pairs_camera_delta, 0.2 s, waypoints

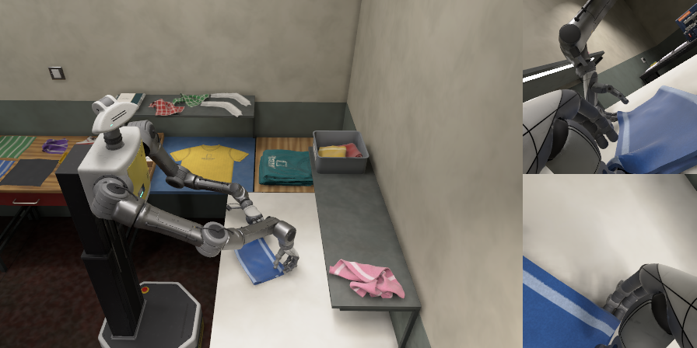R 86 422 1834, -45 82 36, 78 17 60, 36, tips 14 25 134, 24 77 136, 6 77 135, -11 77 131. L -16 302 1993, 29 95 10, -43 3 90, 36, tips 14 -24 134, 24 -77 136, 6 -77 135, -11 -77 131. Base. Camera 1485, 0 -80 -61

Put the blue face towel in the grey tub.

R: position x=+4 y=-4 z=+0 grip=-1 thumb thumb_x=-1 thumb_y=+0 thumb_z=+0 index index_x=+0 index_y=+1 index_z=-1 middle middle_x=+0 middle_y=+0 middle_z=+0 ring ring_x=+0 ring_y=+0 ring_z=+0 | L: position x=-3 y=-4 z=+4 grip=-1 thumb thumb_x=+0 thumb_y=+0 thumb_z=+0 index index_x=+0 index_y=+0 index_z=+0 middle middle_x=+0 middle_y=-1 middle_z=+0 ring ring_x=+0 ring_y=-1 ring_z=+0 | base forward=+0 left=+0 turn_left=+0.0
